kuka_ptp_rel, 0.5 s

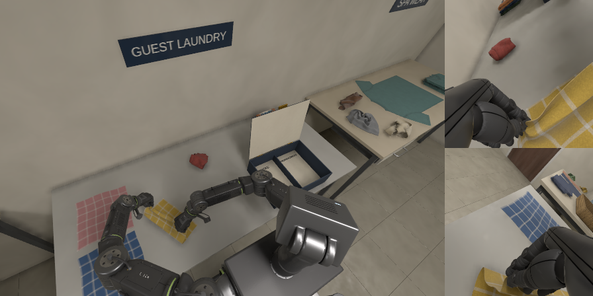R joints 64 3 -90 85 76 -51 -20, 389 183 116, 1 0 -100, -14 99 0, 0, tips 12 36 105, 19 43 106, 3 41 107, -10 38 102, -23 40 92. L joints 73 48 -99 61 129 -46 -66, 591 294 96, -3 -2 -100, -53 85 0, 0, tips 12 -44 102, 19 -44 106, 3 -41 105, -11 -38 102, -23 -40 92. Torso joints 800. Base. Camera 51 213 1116, 54 -33 -77, -47 -88 5

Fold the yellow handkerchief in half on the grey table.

R: PTP_REL {A1 -3.28, A2 4.39, A3 -0.13, A4 -2.19, A5 2.10, A6 2.23, A7 -8.19}
L: PTP_REL {A1 -3.58, A2 -6.83, A3 1.72, A4 -7.34, A5 0.22, A6 1.07, A7 -1.65}
L: GRIP(0.3)
